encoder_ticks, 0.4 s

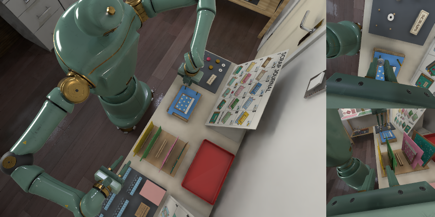R joints 59 94 -54 98 -56 95 53, 422 -384 131, 3 86 -50, 100 -2 4, 30. L joints 129 29 -113 111 -100 87 -41, 481 108 93, -1 1 -100, 100 -1 -1, 19. Torso joints 186. Base. Camera 577 -314 920, -16 27 -95, 87 50 0
2722,3122,1435,3158,1416,3126,2645,30,3514,2377,766,3309,911,3042,1587,19,186,0,0,2048

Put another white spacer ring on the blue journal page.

2723,3122,1435,3159,1416,3126,2646,30,3497,2362,766,3306,901,3031,1611,12,186,0,0,2048
